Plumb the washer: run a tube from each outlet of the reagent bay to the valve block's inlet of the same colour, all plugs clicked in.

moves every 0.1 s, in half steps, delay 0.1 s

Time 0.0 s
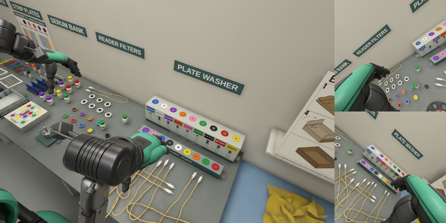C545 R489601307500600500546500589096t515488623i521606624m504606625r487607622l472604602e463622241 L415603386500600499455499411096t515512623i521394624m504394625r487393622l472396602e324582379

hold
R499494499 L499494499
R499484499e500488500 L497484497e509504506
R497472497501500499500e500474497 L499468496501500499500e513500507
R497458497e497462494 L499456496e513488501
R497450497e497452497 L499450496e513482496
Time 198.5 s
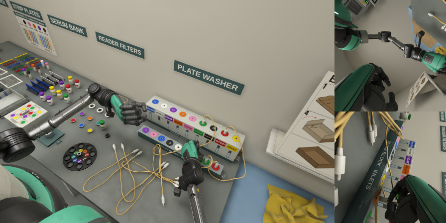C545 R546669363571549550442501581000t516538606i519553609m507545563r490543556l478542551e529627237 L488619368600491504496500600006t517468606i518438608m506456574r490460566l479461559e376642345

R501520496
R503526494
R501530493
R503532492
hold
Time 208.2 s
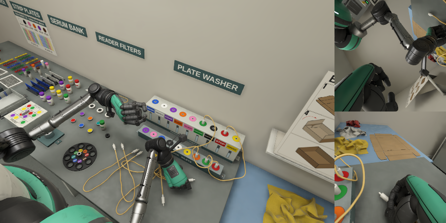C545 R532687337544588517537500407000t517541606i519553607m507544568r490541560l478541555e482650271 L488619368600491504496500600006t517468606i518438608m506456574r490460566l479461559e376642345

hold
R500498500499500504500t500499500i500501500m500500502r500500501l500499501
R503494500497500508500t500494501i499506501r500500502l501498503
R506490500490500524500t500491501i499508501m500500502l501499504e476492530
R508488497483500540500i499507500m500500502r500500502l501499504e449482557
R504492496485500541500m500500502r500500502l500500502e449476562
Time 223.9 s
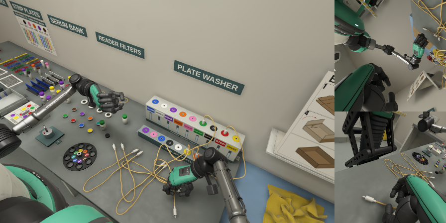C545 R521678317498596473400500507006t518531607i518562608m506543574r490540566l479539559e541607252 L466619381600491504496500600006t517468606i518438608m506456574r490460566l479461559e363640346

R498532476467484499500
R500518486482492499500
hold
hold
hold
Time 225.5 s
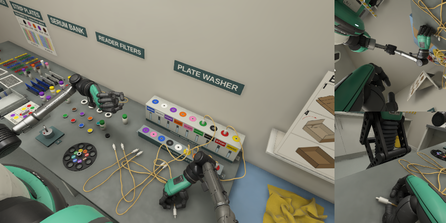C545 R518688310501588453400500496006t518531607i518562608m506543574r490540566l479539559e537614263 L466619381600491504496500600006t517468606i518438608m506456574r490460566l479461559e363640346

R500500500
hold
Rt499500500
hold
hold
hold
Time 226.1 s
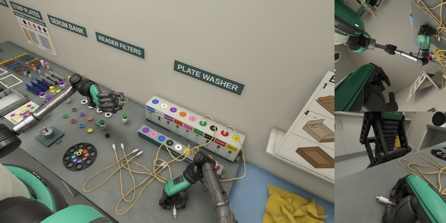C545 R518688310501588453400500496006t518532606i518562608m506543574r490540566l479539559e537614263 L466619381600491504496500600006t517468606i518438608m506456574r490460566l479461559e363640346

hold
hold
Rt499502500i500498500
Rt499505500i500495500
R500502503
Rt500503500i501495500
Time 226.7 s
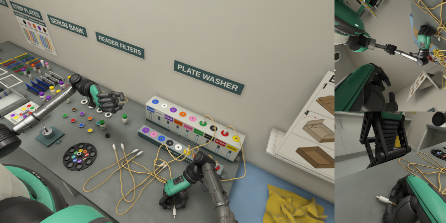C545 R518688310501588453400500496003t518533606i518561608m506543574r490540566l479539559e537614263 L466619381600491504496500600006t517468606i518438608m506456574r490460566l479461559e363640346

Ri501495500
Rt500499501i501495500
Rt500499500i500498499
Rt500503498i501495497m500500498r500500498l500501499
Rt500507497i501493496m500500497r500500497l501500497
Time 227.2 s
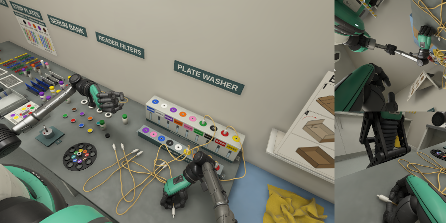C545 R518688311501588453400500496000t518535607i519555609m506543574r490540566l479539559e536614263 L466619381600491504496500600006t517468606i518438608m506456574r490460566l479461559e363640346

Rr500500497l501501497
Rm500500497r500500497
Rm500500497r500500497l501501498
Rm500500497r500500497l500500498
R500498500t500508496i501493496m500500497r500500497l500500498
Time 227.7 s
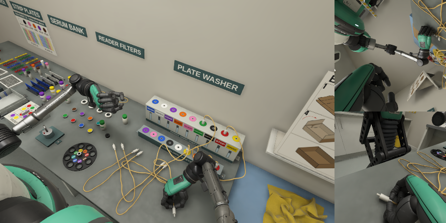C545 R518688311501588453400500496000t518537606i519553607m506543569r490540562l479540555e536614263 L466619381600491504496500600006t517468606i518438608m506456574r490460566l479461559e363640346

R500490500503500500500t502514492i503487492m500500497r500500497l500500498
R497478500506500500500t502516491i503486491m500500497l500501498
R490462504514502500500t501511494i502490494m500500497r500501498l500501498
R476452513523506500500t501508496i502493496m500501498r500501498l500501498
R453444527537512500500
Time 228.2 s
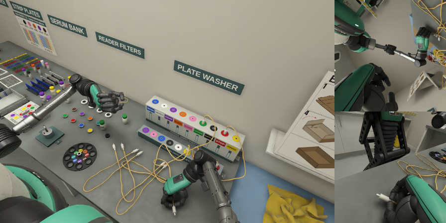C545 R517684311502591458400500497000t518538605i519552607m506543564r490540558l479541552e538612260 L466619381600491504496500600006t517468606i518438608m506456574r490460566l479461559e363640346

R432444540548516500500t501509495i500491495m500501499r499501499l500501499
R414444550555520498500t501511494i498490494
R405446555559522497500t502513493i498489493r499502499
R404446557562522494500t503514492i500487491e506480460
R404448557562522491500t503516491i502484489
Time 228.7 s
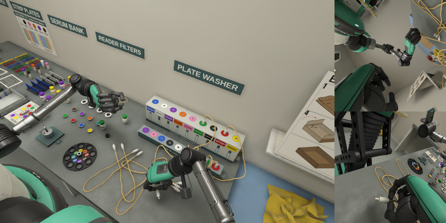C545 R500670324502600500401502511000t516538605i520552608m506545563r490542556l478542551e541607246 L466619381600491504496500600006t517468606i518438608m506456574r490460566l479461559e363640346

R405448558562522488500t504518489i504483488
R414448561561524487500i504483488
R439448570554532486500
R472450582545540486500
R509450596537550486500
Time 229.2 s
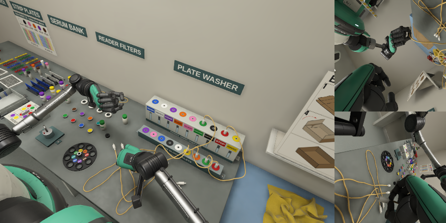C545 R478655344522584550407502537000t516539605i519552607m506545563r490543556l478542551e539611248 L466619381600491504496500600006t517468606i518438608m506456574r490460566l479461559e363640346

R537450605530558484500
R551452607525562483500
R554452610523564480500
R554452610520564477500
R557454607517562474500
